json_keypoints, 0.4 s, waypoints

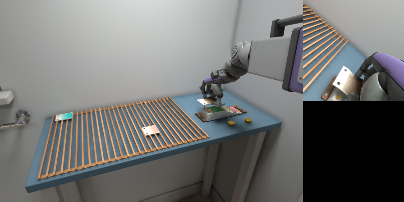R 717 -202 69, 0 1 -100, 100 0 0, 18, tips 16 21 105, 17 74 105, 7 35 83, -8 31 74, -18 32 67. Base. Camera 192 208 396, 84 -29 -45, -33 -94 -1
{"arm": {"points": [716.4, -202.9, 188.6, 697.3, -202.1, 68.6, 735.8, -202.1, 68.6], "thumb": [16.4, 21.1, 105.1], "index": [16.7, 74.0, 105.2], "middle": [6.7, 35.1, 82.7], "ring": [-8.3, 30.8, 74.1], "little": [-17.6, 31.7, 66.6]}, "base": [0.0, 0.0, 0.000]}

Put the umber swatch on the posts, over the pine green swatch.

{"arm": {"points": [711.4, -234.9, 188.4, 692.8, -234.9, 68.4, 729.8, -234.9, 68.4], "thumb": [16.4, 22.2, 104.8], "index": [16.6, 73.1, 105.4], "middle": [6.6, 35.1, 82.6], "ring": [-8.5, 30.6, 72.8], "little": [-16.9, 31.9, 67.1]}, "base": [0.2, 0.0, 0.000]}
